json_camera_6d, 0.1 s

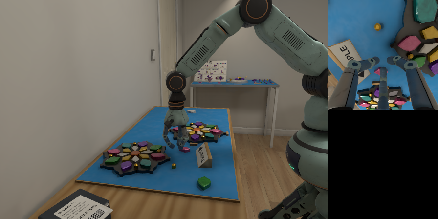R 51 138 864, 4 96 27, -61 -19 77, 21, tips 0 -19 147, 16 9 147, -16 10 147. Base. Camera 433, -3 -96 -26
{"arm": {"position": [0.051, 0.138, 0.864], "rotation": [-0.793, 0.198, -0.576, -0.608, -0.193, 0.770], "gripper": 0.021, "thumb": [0.000, -0.019, 0.147], "index": [0.016, 0.009, 0.147], "middle": [-0.016, 0.010, 0.147]}, "base": [0.000, 0.000, 0.000]}

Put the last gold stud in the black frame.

{"arm": {"position": [0.038, 0.157, 0.817], "rotation": [-0.725, 0.208, -0.656, -0.688, -0.172, 0.705], "gripper": 0.021, "thumb": [0.000, -0.019, 0.147], "index": [0.016, 0.010, 0.147], "middle": [-0.016, 0.009, 0.147]}, "base": [0.000, 0.000, 0.000]}
